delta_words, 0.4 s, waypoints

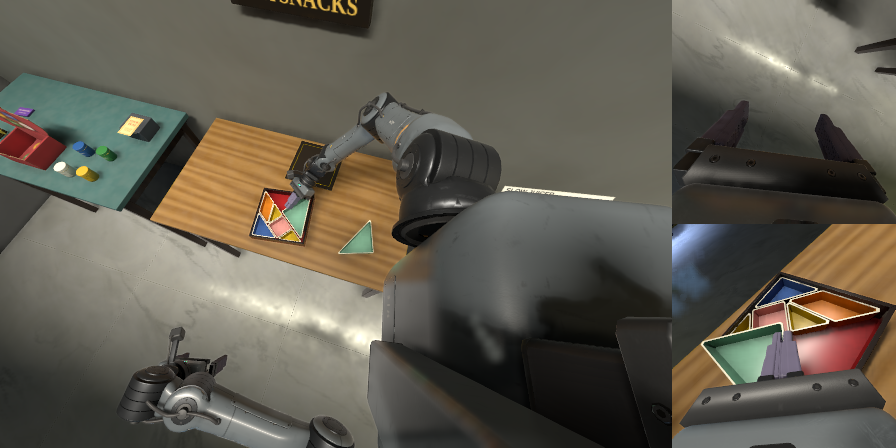R -199 862 419, -62 58 -53, -58 12 80, 2. L -365 713 -127, -6 100 7, 100 6 -6, 94. Base. Head -83 69. Camera 1763, 0 93 36, 100 0 0

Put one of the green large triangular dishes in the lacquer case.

R down 18 tipaway 0 close 1 L right 0 B500500500
